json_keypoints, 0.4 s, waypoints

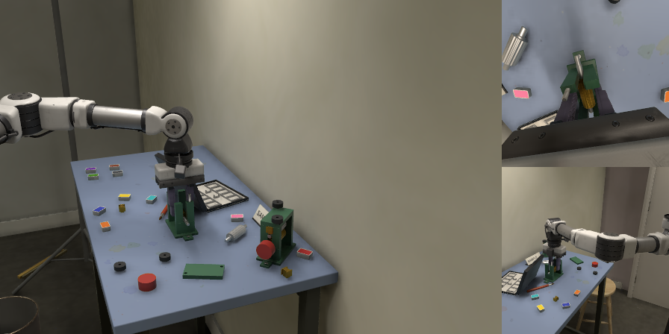R 783 64 57, 0 0 -100, -98 17 0, 32. Base. Camera 304 -1002 603, 51 79 -35, 84 -54 0
{"arm": {"points": [783.1, 63.3, 176.6, 808.4, 59.1, 56.6, 757.4, 68.1, 56.7]}, "base": [0.0, 0.0, 0.000]}

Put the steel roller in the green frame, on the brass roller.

{"arm": {"points": [788.0, 60.3, 237.3, 813.3, 54.7, 117.3, 762.8, 66.3, 117.3]}, "base": [-0.1, 0.1, 0.000]}
